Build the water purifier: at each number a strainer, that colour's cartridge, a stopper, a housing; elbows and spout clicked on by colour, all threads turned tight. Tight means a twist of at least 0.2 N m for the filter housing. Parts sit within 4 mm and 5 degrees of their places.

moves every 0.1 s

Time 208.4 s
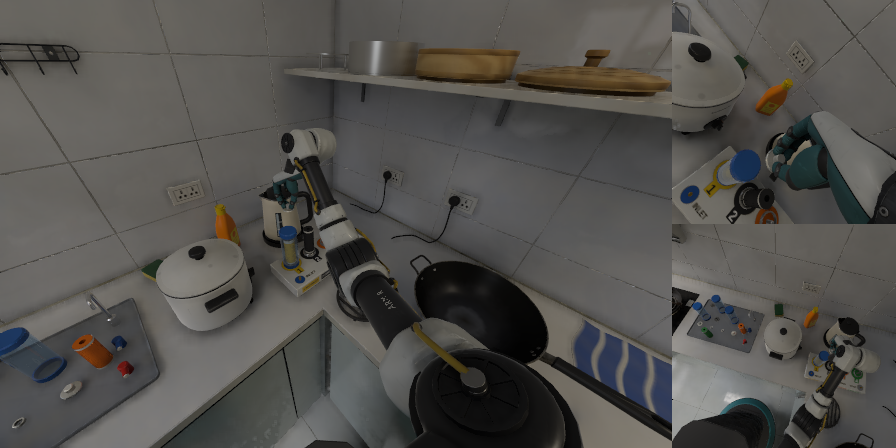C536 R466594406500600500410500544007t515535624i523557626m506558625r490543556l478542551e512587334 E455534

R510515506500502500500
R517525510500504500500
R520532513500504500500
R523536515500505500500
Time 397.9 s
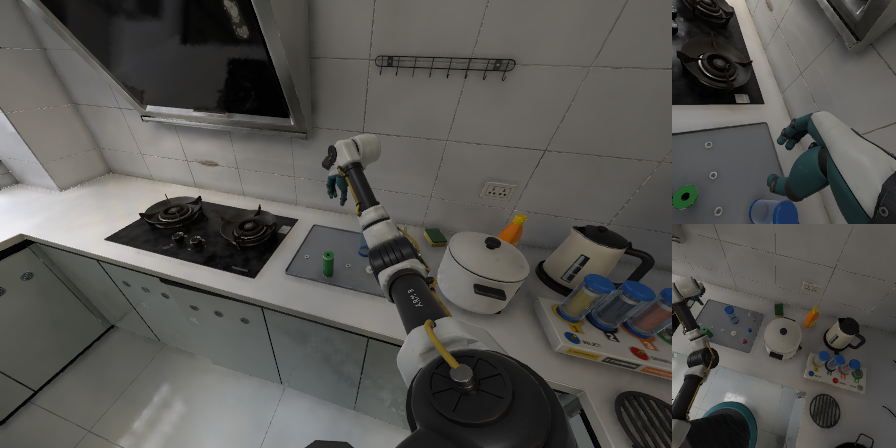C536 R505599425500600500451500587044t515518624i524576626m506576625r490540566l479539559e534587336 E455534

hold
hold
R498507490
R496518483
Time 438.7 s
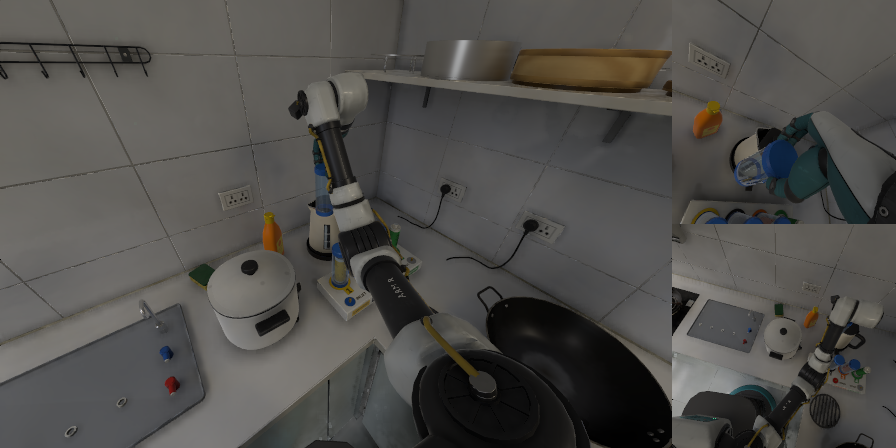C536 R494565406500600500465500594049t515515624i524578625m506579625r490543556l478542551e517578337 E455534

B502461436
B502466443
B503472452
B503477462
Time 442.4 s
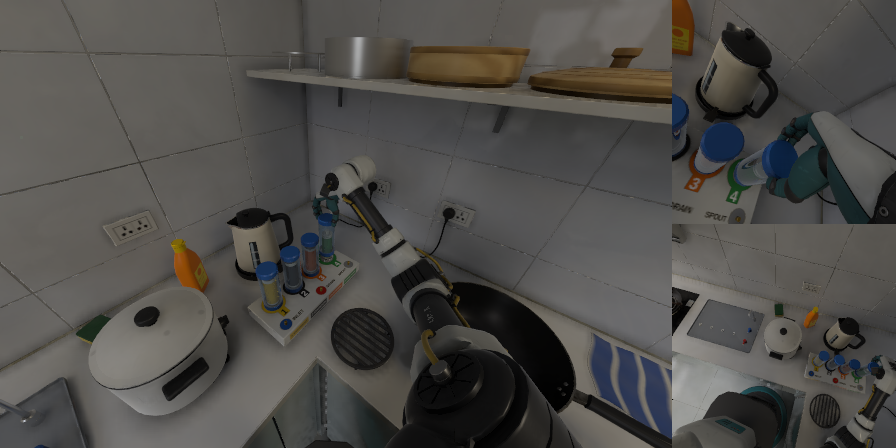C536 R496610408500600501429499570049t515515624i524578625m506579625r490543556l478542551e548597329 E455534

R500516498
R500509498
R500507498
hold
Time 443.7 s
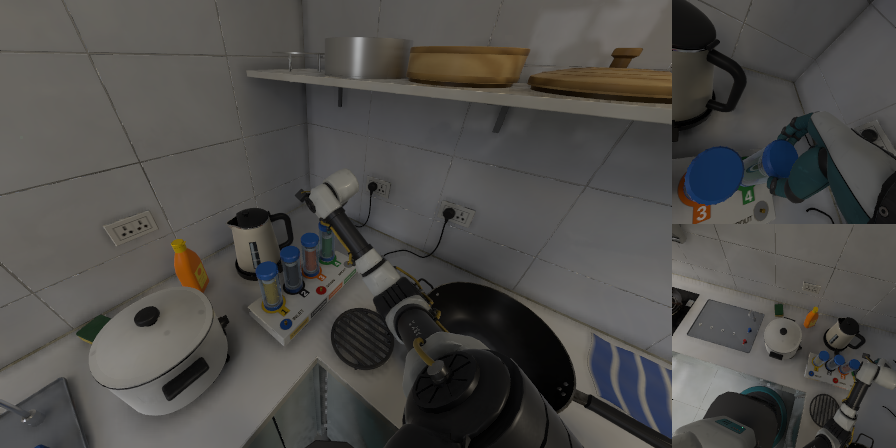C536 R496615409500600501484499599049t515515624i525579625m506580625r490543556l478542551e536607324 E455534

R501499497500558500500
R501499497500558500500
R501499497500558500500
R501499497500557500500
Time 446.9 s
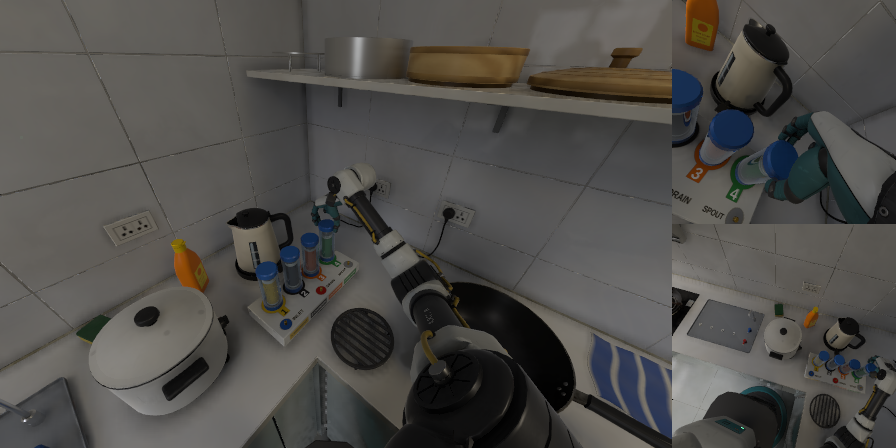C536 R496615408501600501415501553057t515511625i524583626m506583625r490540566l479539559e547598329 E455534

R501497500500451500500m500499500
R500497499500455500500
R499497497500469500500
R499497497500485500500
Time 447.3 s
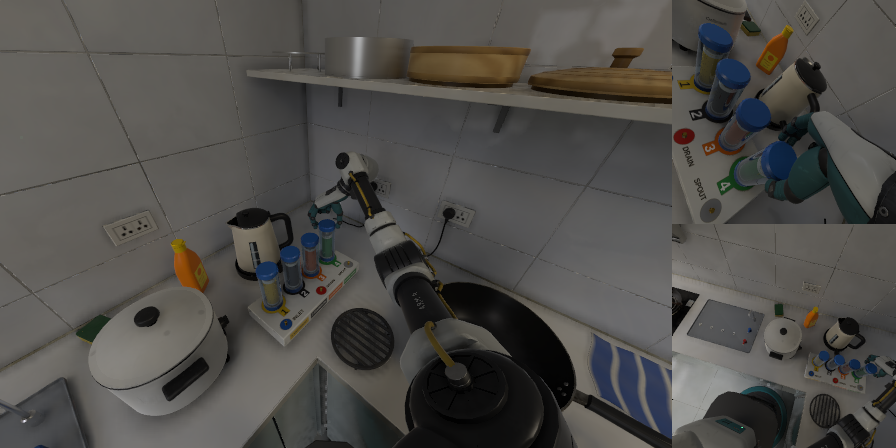C536 R496614408500600501400500505057t515511625i524583626m506582626r490540566l479539559e538589335 E455534

hold
R501498498500500500500
hold
hold
hold
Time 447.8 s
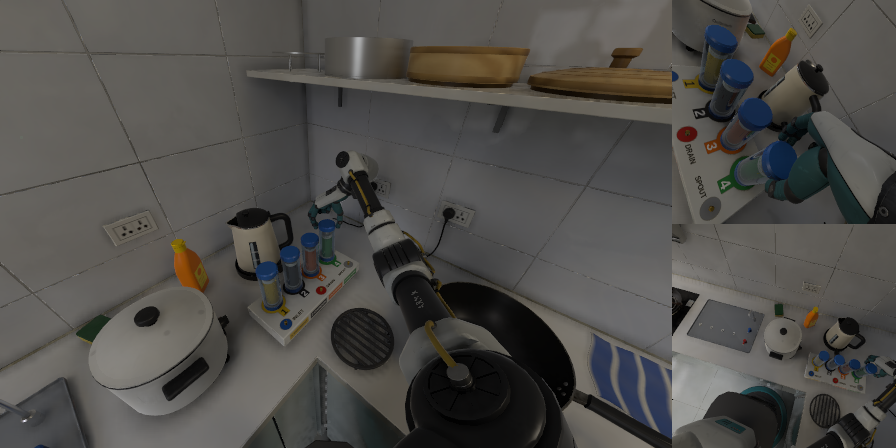C536 R496614408500600501400500504057t515511625i524583626m506582626r490540566l479539559e537588335 E455534

R500498499500490500500t500503500i500497500m500496500l500500501
R500498499500480499500t500505500i500495500m500495500
R500497499500474500500m500499500
R500498497500479500500t500499500i500499500
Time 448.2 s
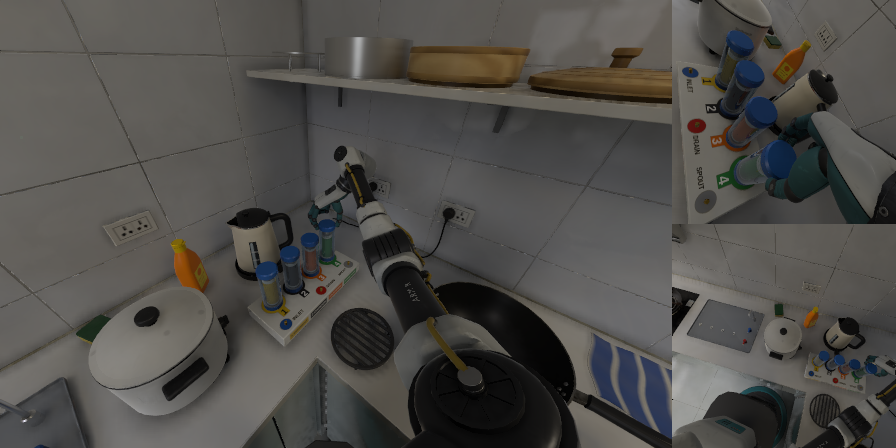C536 R496614409500600501401501484052t516513625i524580626m506580626r490540566l478539560e529581338 E455534

R500497496500488500500t499506499i499498499m500497499l500500499
Rt499514498i499494499m500492498r500500497l501500497
Rt500522497i499491499m500489498
R500498498501507500500i499491499m500490498r500500497
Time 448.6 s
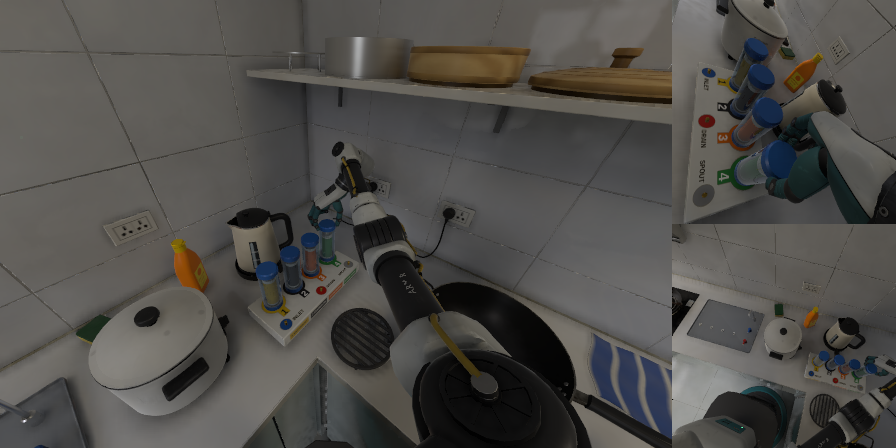C536 R496614408500600501404500473050t516514624i524579625m506580625r490540563l479539557e525576340 E455534

R500498498501517500500t500521497i499489499m500489498r500500497l501500497
R500498497501527500500
R501498497500534500500t500521496r500500497
R500498497500539501500r500500497l500500498
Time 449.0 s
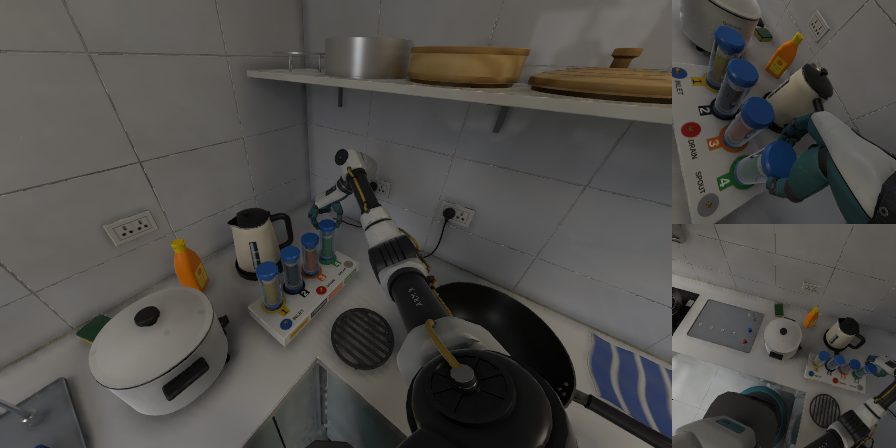C536 R496614409501600501400501503050t515515625i524579625m506580625r490540560l479539555e536588336 E455534

R500498498500544501500
R500498498501548501500
R500498498501552501500m499488497r500501498l500501498
R499498498501555501500
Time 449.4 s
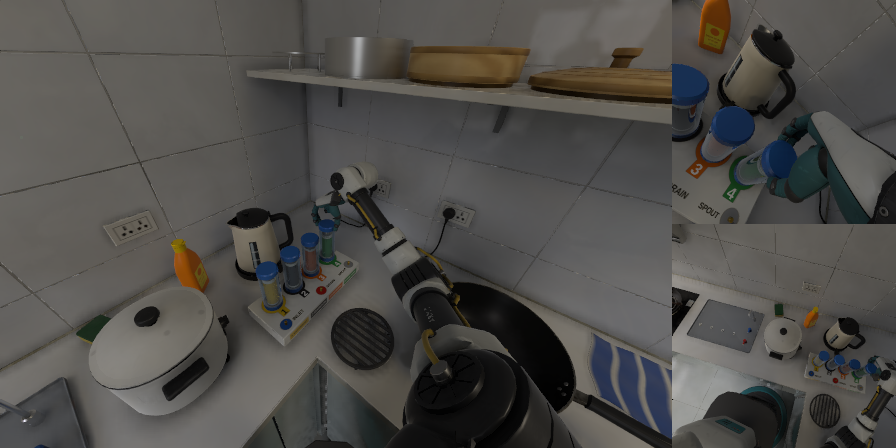C536 R496614408501600502420500560050t515515624i524579626m506580626r490540558l479539553e548598329 E455534

R500498498500557501500
R500498498500558501500t502520496r499501499l500501499
R500498498500558501500
R501498498501558501500
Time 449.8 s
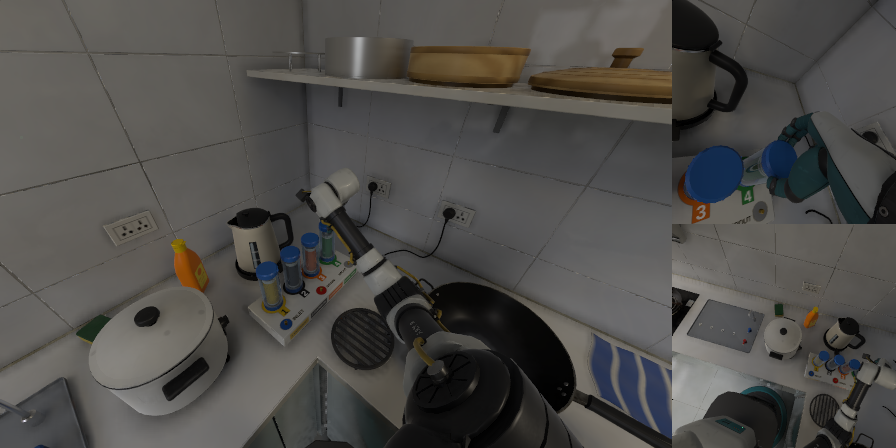C536 R496615408500600501482499598050t515515624i524579626m506580626r490541557l478541551e536607324 E455534

R501498498500559500500r500502499l500501500
R501498498500558500500
R501498498500558500500
R501498497500558500500
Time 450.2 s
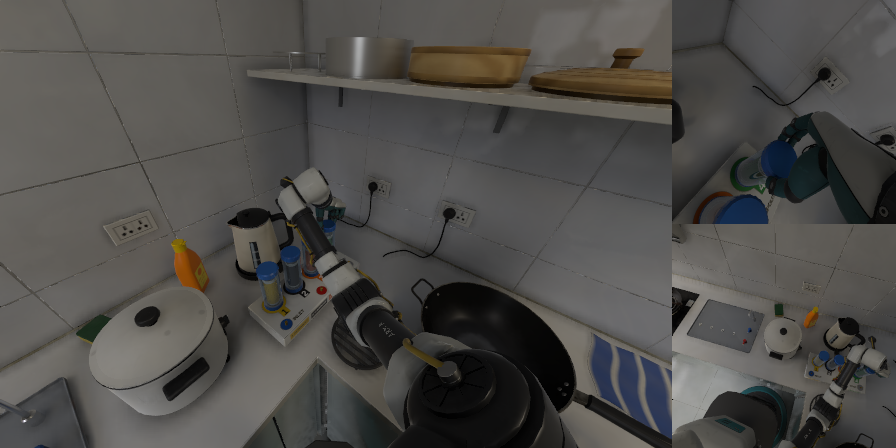C536 R497615409499600501556499583050t516515624i524579626m506580625r490543556l478542551e514606323 E455534

R501497497500553500500
R501497497500542499500
R501497497500528499500
R501497497500514500500
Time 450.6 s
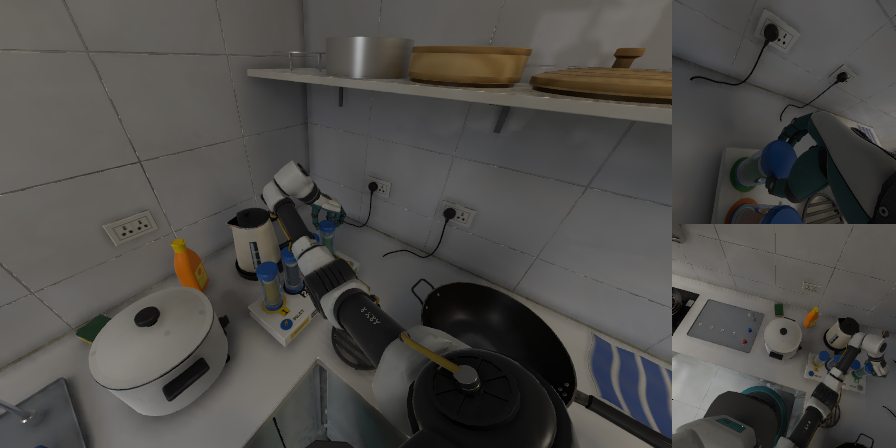C536 R497615408501600502592499540050t517515624i524579626m506580625r490543556l478542551e501594326 E455534

Rt499520496
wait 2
Rt499511499i499494500m500494499
R501497497500499500500t500501500i500499500m500499500
R501497497500498500500t500498500i500502500m500502500
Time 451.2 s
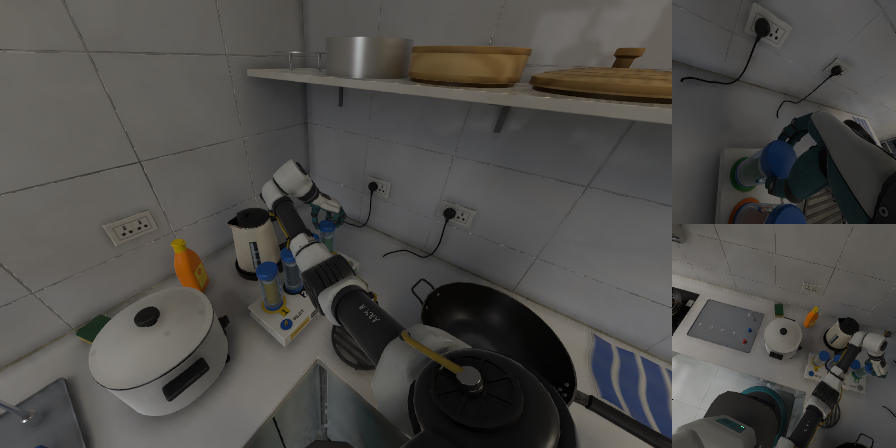C536 R497615408500600502593499536051t517514624i524580626m506580626r490543556l478542551e501593327 E455534

R501498497499495500500t500497500i500503500m500503500
R500498498499485500500
R500498498499474500500
R500499499500460499500
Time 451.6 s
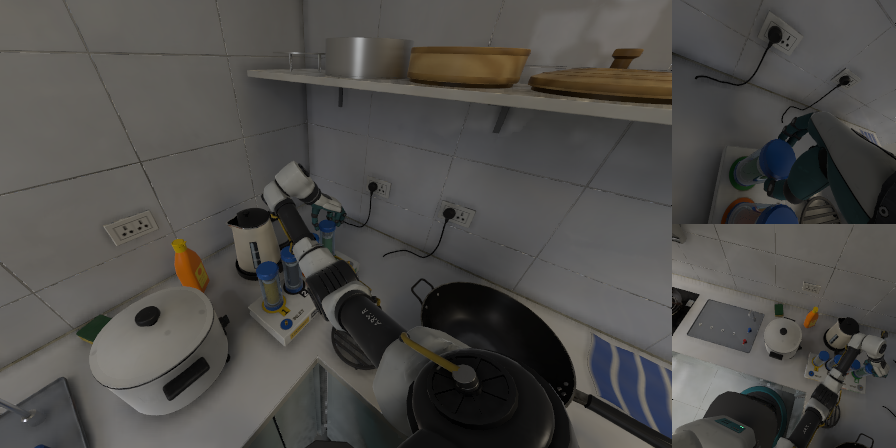C536 R497614408500600501586499551056t517511624i524583626m506583626r490543556l478542551e504597326 E455534

R500499499500451499500
R500499499500446499500
R500497498500444500500t499500500r500498504l501498502
R500497498500444500500l501498503
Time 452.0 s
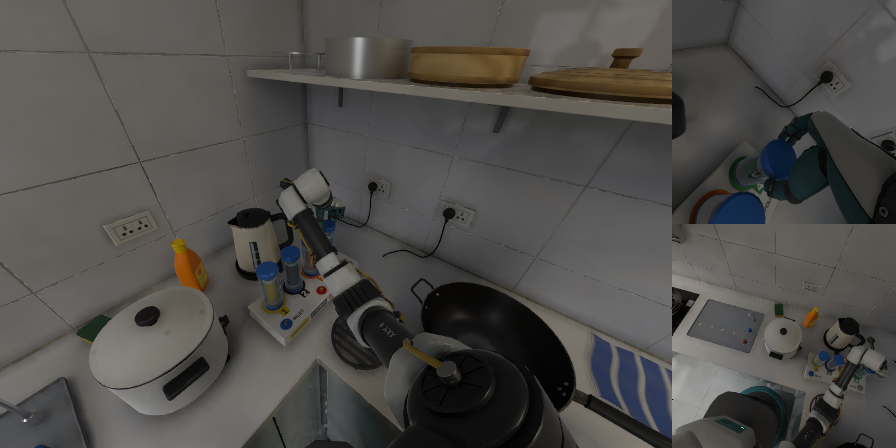C536 R497615409501600501535499594057t517511624i524583626m506583626r490543556l478542551e519608323 E455534

R500497498500444499500t498500500r500497505l501497504
R500498498500444499500t499500500r500498503l500499505
R499498498499444500500r500499503
R499498498499444500500
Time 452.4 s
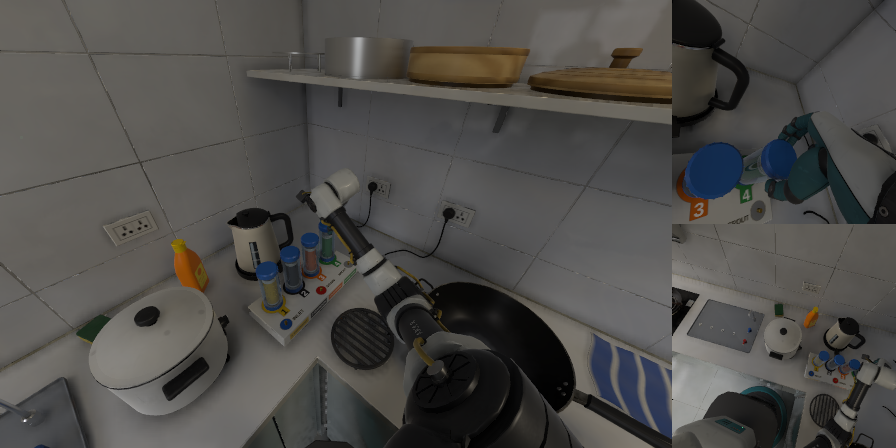C536 R496615408502600501462499593057t516511624i524583626m506583626r490540562l478539557e542605325 E455534

R500498498499444500500m500499500
R500498499499445500500r500501501
R500497500499446501500
R500497500499451501500
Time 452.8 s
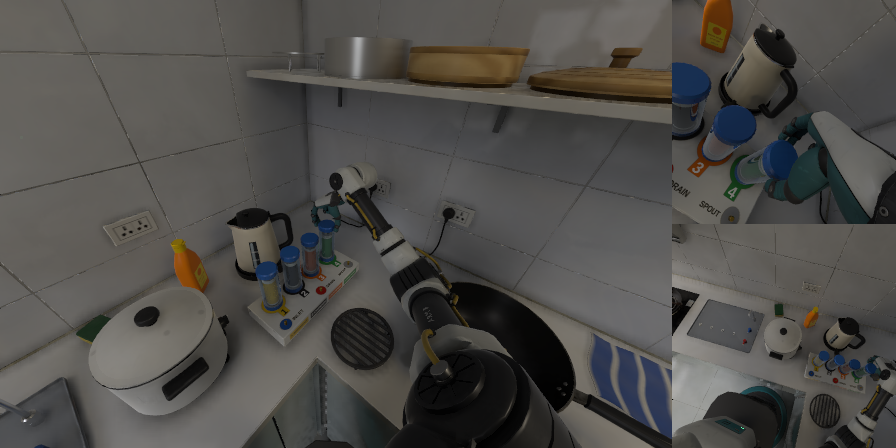C536 R496615408502600501411501545057t516511624i524583626m506583626r490540563l478539558e546596331 E455534

R500497499500456501500
R500497498500471500500r500500501l501500501
R500497497500486500500r500500502
hold
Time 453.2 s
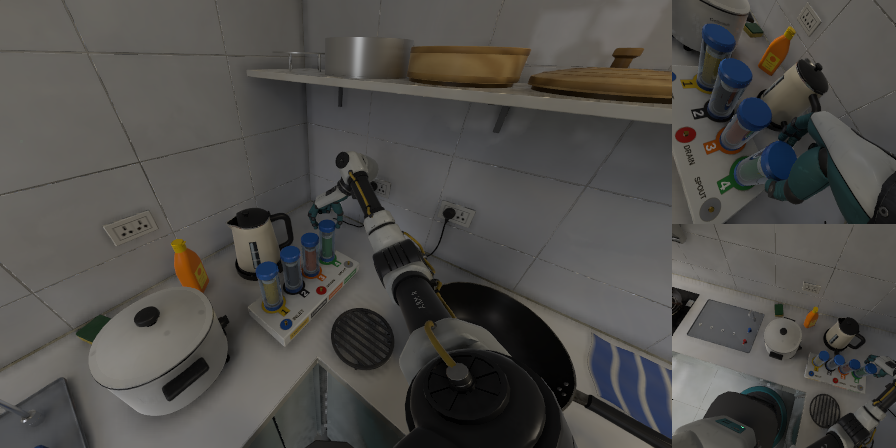C536 R496615408500600501400500504057t516511624i524583626m506582626r490541564l479539559e537588335 E455534

R501498498
hold
Rr500500501l500500501
R499498498501496500500t499505500i500496500m500495500
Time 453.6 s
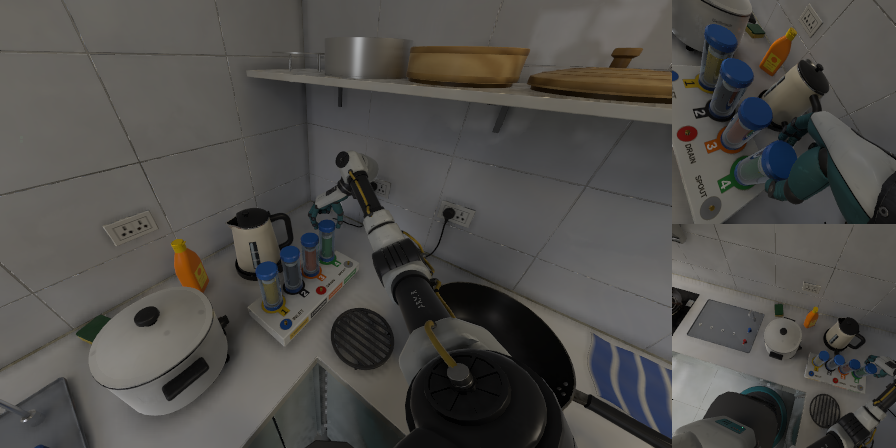C536 R496615408500600501400500504057t516511624i524583626m506582626r490541565l479539559e536588336 E455534

R500498498501487500500
R500498499500478500500i500496500m500495500
R500498499500476499500t499500500i500499499m500499499
R499498497500482499500t499507499i499495499m500495498r500500499l500500499
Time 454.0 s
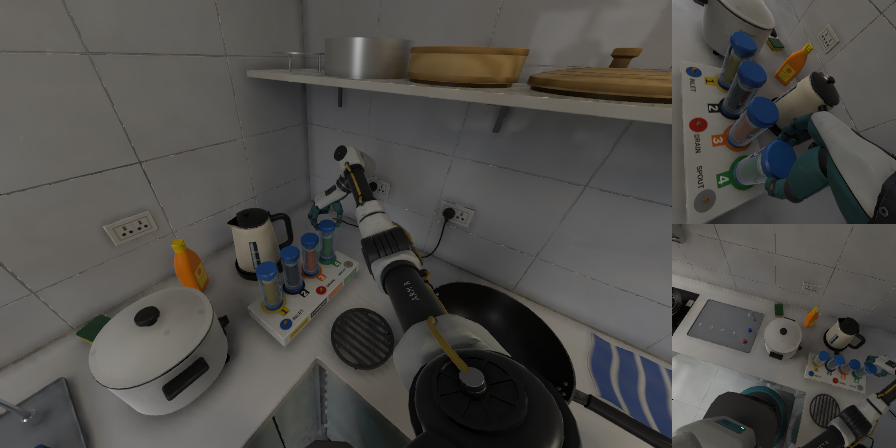C536 R496615409500600501402500481053t516513625i524580626m506580626r490541566l479539560e528580339 E455534

R500498497500490500500t499516498i499492499m500492498r500500497l500500497
R501498497500497500500t500523496i499490499m500490498l501500497
R501498497500502500500r500500497
R500498498501511500500i499489499m500489498r500500497l501501497
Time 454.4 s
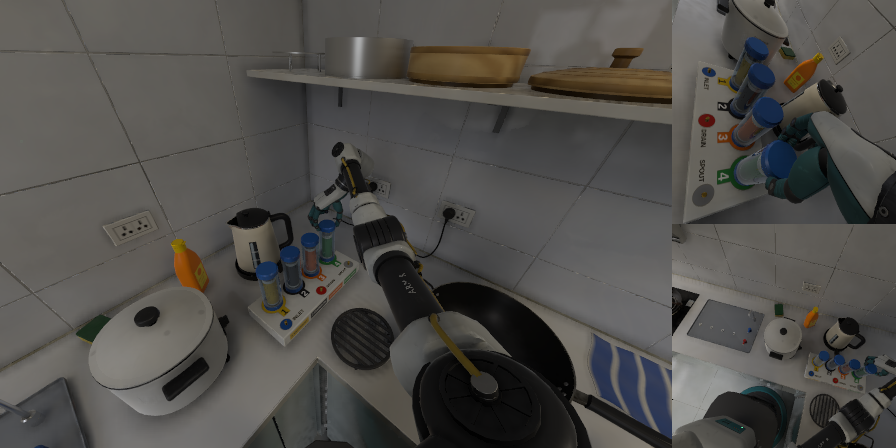C536 R496615409500600501404501474050t516514624i524579625m506579625r490540563l479539557e525576339 E455534

R500498498501519500500
R500498498501529500500r500500497
R500498497500536500500r500500497l500500498
R500498497500541501500
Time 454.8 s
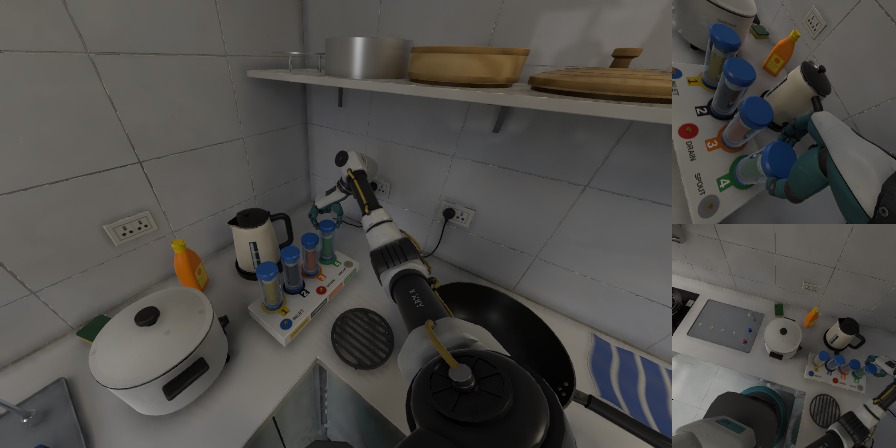C536 R496615409501600502400501507050t515514624i524579626m506579625r490540560l479540554e537589335 E455534

R500498497500545501500r500501497l500500498
R500498497500550501500
R500498498500554501500
R500498498501556501500r499501499l500501499
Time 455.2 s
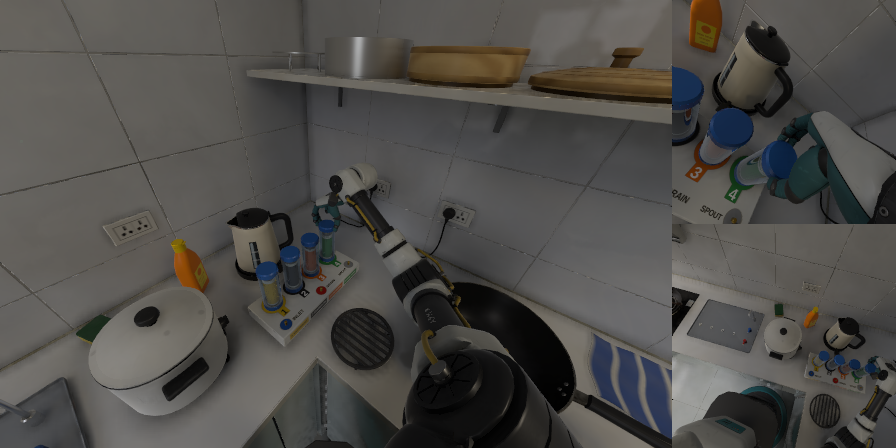C536 R496615408501600501418500558050t514514624i524579626m506580626r491541557l479540552e548598328 E455534

R500498498501557501500
R500498498501558501500
R500498498500558501500t503520497r500501499l500501499
R501498498500559500500
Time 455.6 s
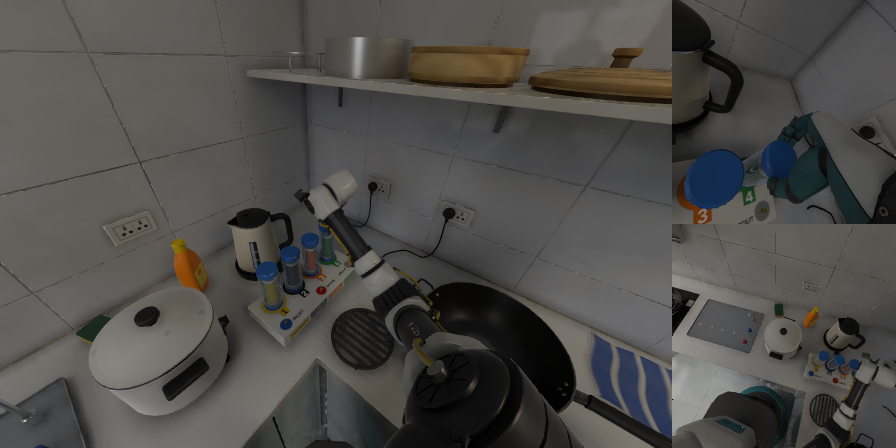C536 R496615409499600502488498599050t514515624i524579626m506580626r490542556l478541551e535608324 E455534

R501498498499559500500
R501498498499559500500
R500498497500558500500
R500498497500558500500
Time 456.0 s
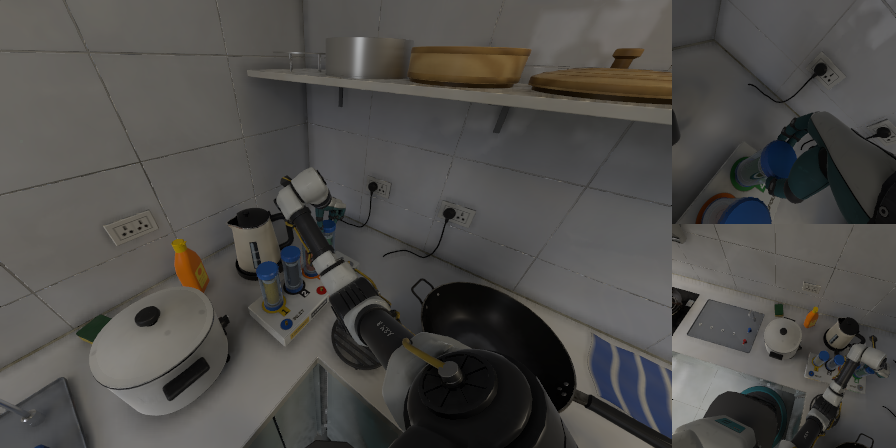C536 R497615409499600501560499580050t516514624i525579626m506579626r490543556l478542551e512605324 E455534

R500498497500549500500
R500497497500538499500
R501497497500523499500
hold
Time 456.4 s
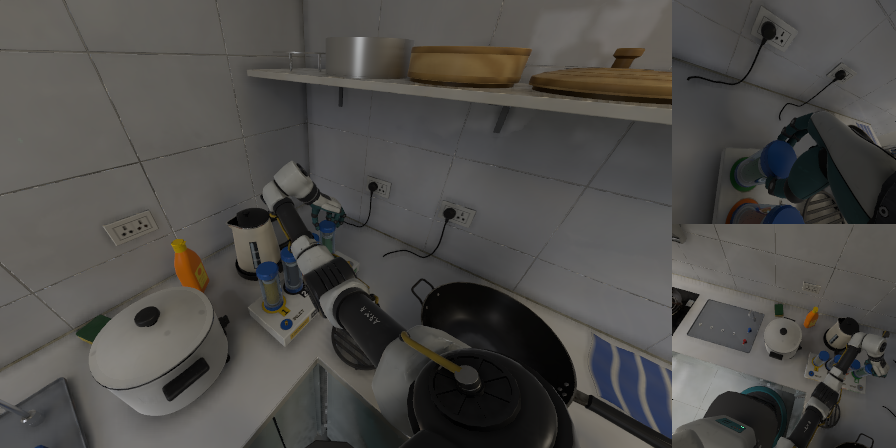C536 R497615408501600502592499538050t516514624i525579626m506579626r490543556l478542551e501594327 E455534

hold
hold
Rt500514498i499493499m500493498
Rt500503500i500498500m500498500
R500497497500498500500t500498500i500502500m500502500
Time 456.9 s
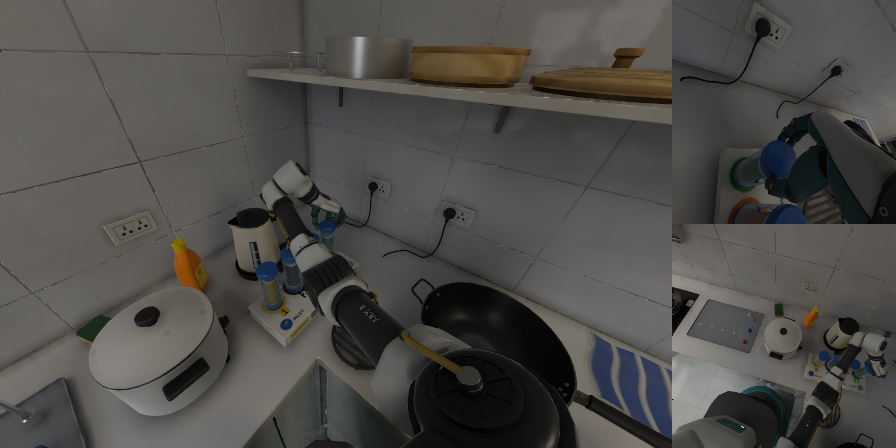C536 R497615408501600502593499536051t517514624i525579626m506579626r490543556l478542551e501593327 E455534

R500498497500495500500t500497500i500504500m500504500
R500498498500485500500t499497500
R500498498499474500500
R500499499499461500500t499499500r500499502l500499501
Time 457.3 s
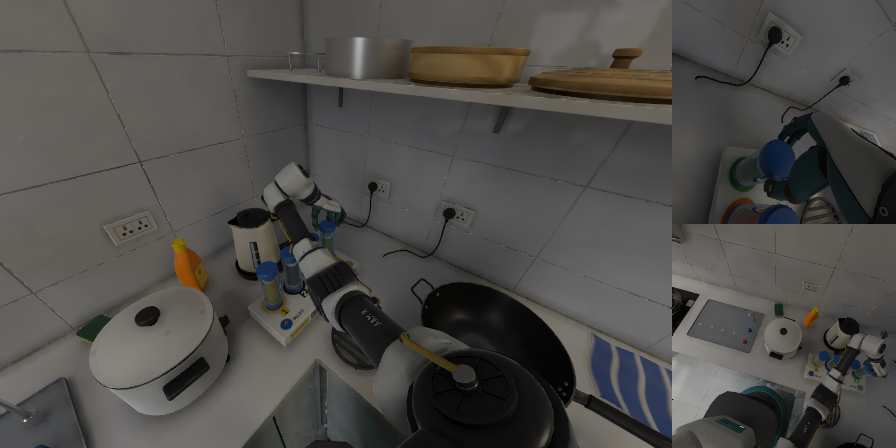C536 R497615408501600501586499551058t517510624i525583626m507583626r490543556l478542551e504598326 E455534

R500499499500451500500t499500500i499500500r500497503l501497503
R501498499500446499500t499501500m500499500r500498506l500499504
R500497498500444499500t499501500r500499504l500499503
R499497498500444499500r500500503l500501504
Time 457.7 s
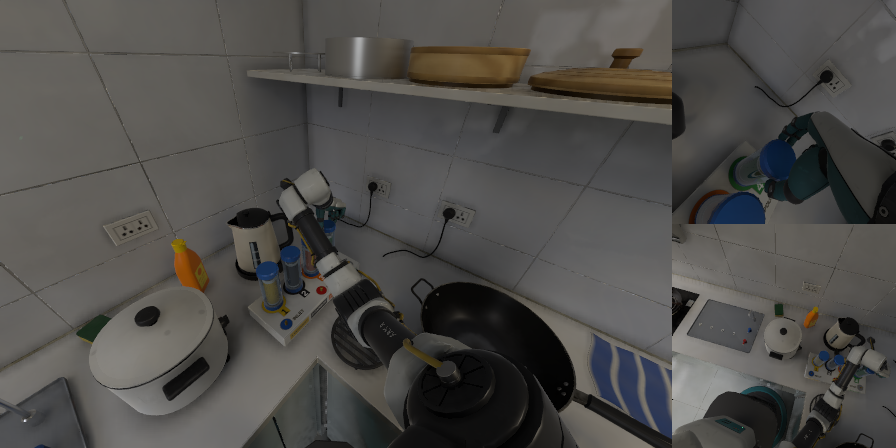C536 R497615409501600501535499594057t516511624i524583626m507583626r490540561l478540555e519608323 E455534

R499498498500443500500r500500502l501499505
R499498498500443500500r500500502l501499504
R500498498500443500500r500500502
R499498498499444500500r500500502
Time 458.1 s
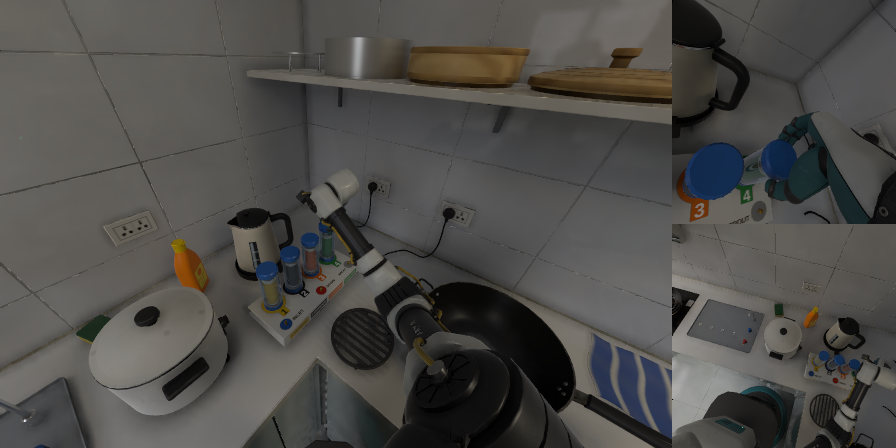C536 R496615408501600502462499593057t515511624i524583626m506583626r490540563l479539559e542605325 E455534

R500497498499444500500r500500502
R500497499499445500500r500500502
R500497500499446500500m500499499
R500498500499451500500
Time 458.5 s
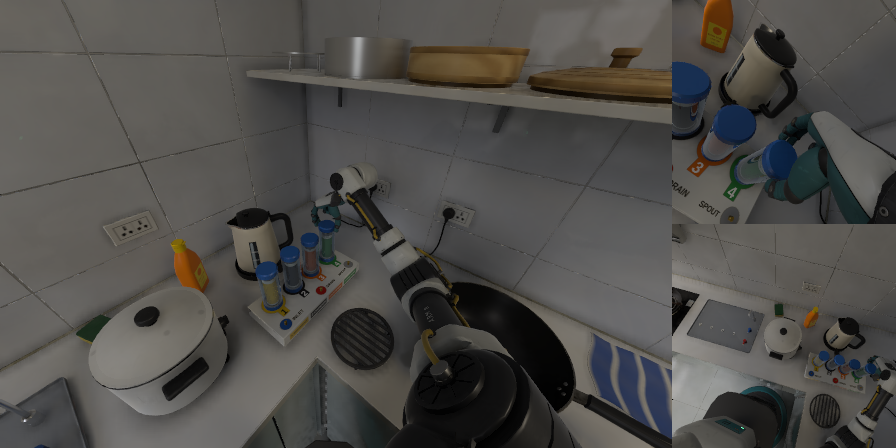C536 R496615408502600501410501545057t515511624i524583626m506583626r490540566l479539559e546596331 E455534

R500498499500456501500
R500497498500471501500
R500497497500486500500
hold
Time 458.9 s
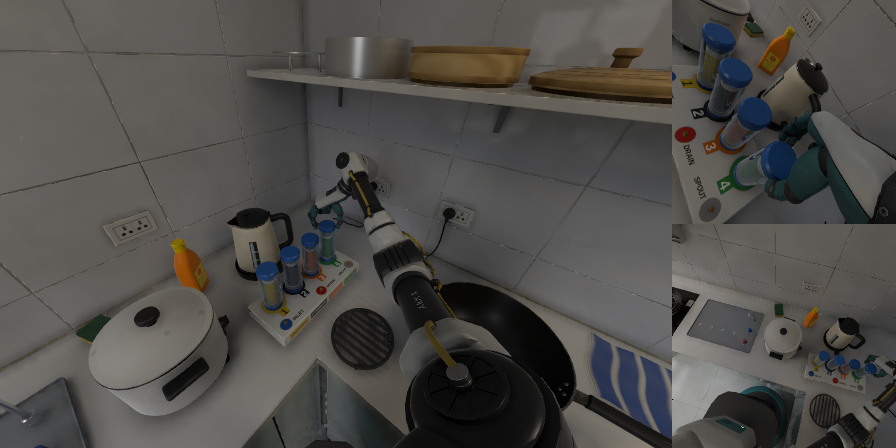C536 R496615408500600501400500504057t515511624i524583626m506582625r490540566l479539559e537588335 E455534

hold
hold
hold
R500498499500491500500t500505500i500496500m500496501
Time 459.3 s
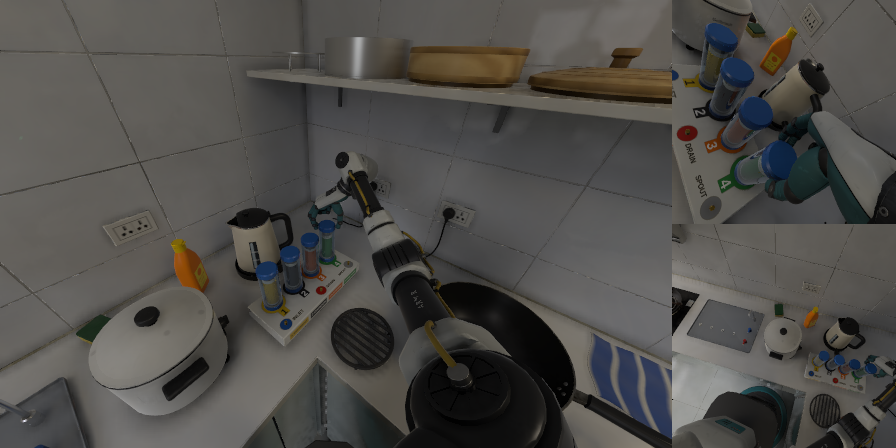C536 R496615408501600501400501504057t515511624i524583626m506582625r490540566l479539559e536588335 E455534

R500498499500481500500
R500498499500475500500i500496500m500500501
R499498497500479500500t499501500i500499500m500499500
R500498496500487500500t499509499i499496499m500496499r500500499l500500499
